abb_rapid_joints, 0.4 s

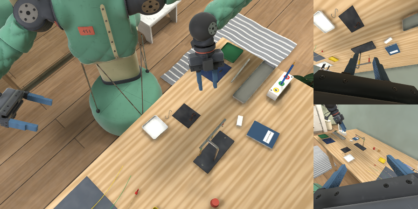R joints 48 52 -19 131 -79 62 -31, 605 -158 313, 29 89 -34, 91 -14 40, 110. L joints -6 105 21 142 -95 72 55, 544 379 199, 49 2 -87, 6 100 6, 40. Torso joints 459. Camera 1023 169 974, -49 2 -87, 17 98 -7
T_ROB_R: MoveAbsJ [48.5,52.2,-18.9,131.3,-78.9,62.3,-31.0], vmax, fine, tool0;
T_ROB_R: g_MoveTo 110.0;
T_ROB_L: MoveAbsJ [-6.5,104.8,21.5,141.8,-95.5,72.4,55.3], vmax, fine, tool0;
T_ROB_L: g_MoveTo 39.8;
Set_torso [458.7];

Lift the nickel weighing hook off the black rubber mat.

T_ROB_R: MoveAbsJ [48.4,52.3,-18.9,131.3,-78.9,62.3,-31.1], vmax, fine, tool0;
T_ROB_L: MoveAbsJ [-21.8,118.9,26.3,142.7,-89.1,63.1,58.6], vmax, fine, tool0;
T_ROB_L: g_MoveTo 34.8;
